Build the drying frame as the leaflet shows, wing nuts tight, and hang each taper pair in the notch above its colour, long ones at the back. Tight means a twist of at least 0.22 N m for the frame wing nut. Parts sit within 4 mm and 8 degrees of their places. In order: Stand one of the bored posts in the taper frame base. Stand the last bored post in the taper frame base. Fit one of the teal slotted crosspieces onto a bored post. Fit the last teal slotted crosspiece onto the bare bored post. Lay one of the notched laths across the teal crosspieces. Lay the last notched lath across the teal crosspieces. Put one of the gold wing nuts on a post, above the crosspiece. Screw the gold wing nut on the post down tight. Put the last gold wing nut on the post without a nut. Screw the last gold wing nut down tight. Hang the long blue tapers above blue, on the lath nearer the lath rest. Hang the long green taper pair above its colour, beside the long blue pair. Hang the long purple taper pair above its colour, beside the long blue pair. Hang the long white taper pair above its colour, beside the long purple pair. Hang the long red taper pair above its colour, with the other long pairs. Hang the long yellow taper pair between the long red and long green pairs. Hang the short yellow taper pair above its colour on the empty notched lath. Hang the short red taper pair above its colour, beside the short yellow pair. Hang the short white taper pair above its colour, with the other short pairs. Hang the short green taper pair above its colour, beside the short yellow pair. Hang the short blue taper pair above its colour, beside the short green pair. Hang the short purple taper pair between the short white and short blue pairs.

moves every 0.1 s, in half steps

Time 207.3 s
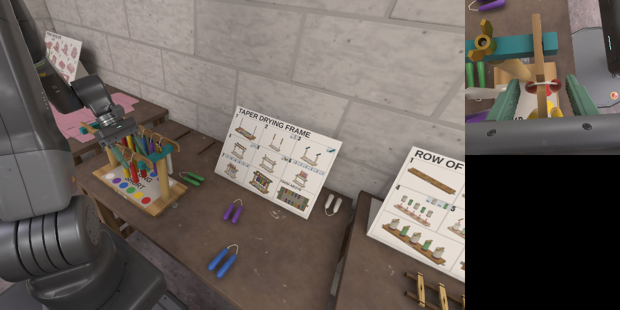C537 R432613380546584471446501416057e412491341

R505430497500502500500
R512418498501504502500
R536418499503510505500
R563426498507520510500
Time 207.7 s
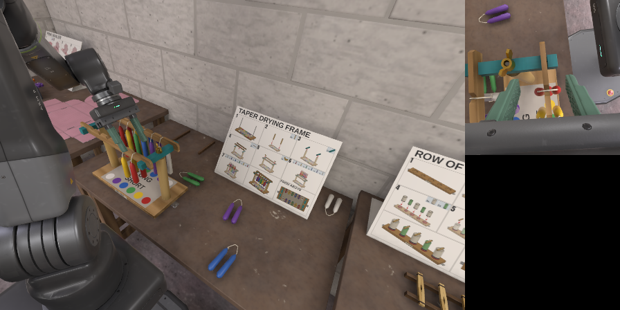C537 R436596380543585471443501418057e419486328

R582448497508526511500
R593470495511528512500
R603486497513528511500
R613498498513528511506
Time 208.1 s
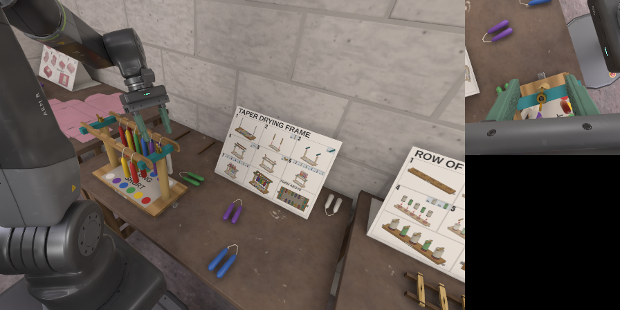C537 R456588379528591471427501431057e427484320

R617508498513530511500
R618516500515532510511
R618522500518532508500
R618526500519530506500
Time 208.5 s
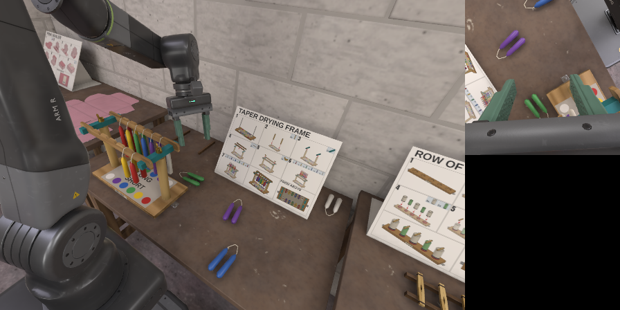C537 R481591379513596477413500451068e435485325

R619526502518532504500
R619526502520532503500
R619526502522532502500
R619524502522532502500
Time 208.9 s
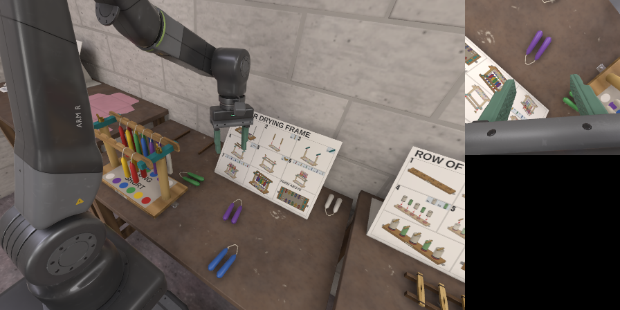C537 R507597379505599489403502474068e448488332

R621524501520532503500
R621526501520532503500
R620526503522532502500
R619524502521532500500
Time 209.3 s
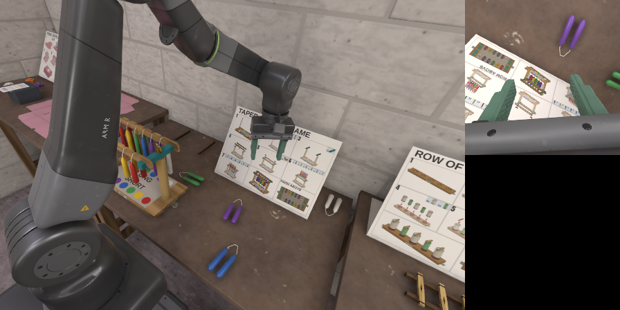C537 R534602380501600504400501499068e465495337

R621524501520532499500
R622524503520532496500
R622522503520532494500
R621522501520532494500
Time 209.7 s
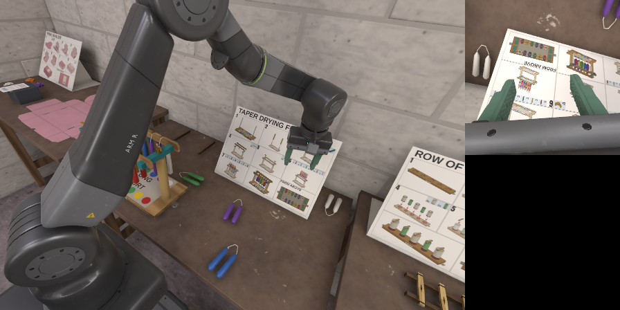C537 R558606380504599516402501520068e483504339

R622522503521532493500
R622524503520534491500
R619530502520532491500
R612540501518530491500
